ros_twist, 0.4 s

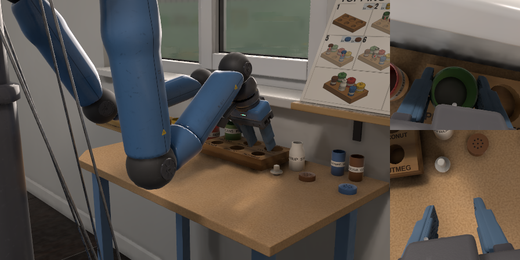R 496 -178 120, 47 1 -88, 2 -100 0, 48. L 707 100 77, 67 0 -74, 0 -100 0, 55. Base. Camera -406 -889 447, 66 70 -25, 73 -69 -1

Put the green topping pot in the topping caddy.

right_twist: {linear: {x: 0.000, y: 0.000, z: 0.000}, angular: {x: 0.00, y: 0.00, z: 0.00}}
right_gripper: {position: 0.048}
left_twist: {linear: {x: 0.001, y: 0.000, z: -0.024}, angular: {x: 0.00, y: 0.00, z: 0.00}}
left_gripper: {position: 0.049}
cmd_vel: {linear: {x: 0.000, y: 0.000}, angular: {z: 0.000}}
